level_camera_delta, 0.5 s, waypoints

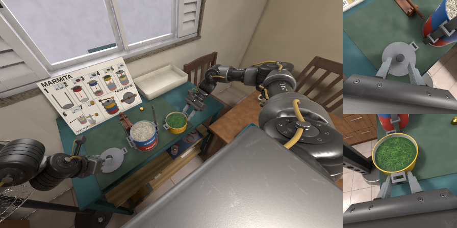R 84 581 477, -54 73 -42, -62 -1 79, 40. L -295 548 207, 12 87 48, 97 0 -23, 45. Base. Camera 621, 0 76 65, 100 0 0

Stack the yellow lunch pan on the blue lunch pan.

R500488500500500500460 L500500500 B500500500
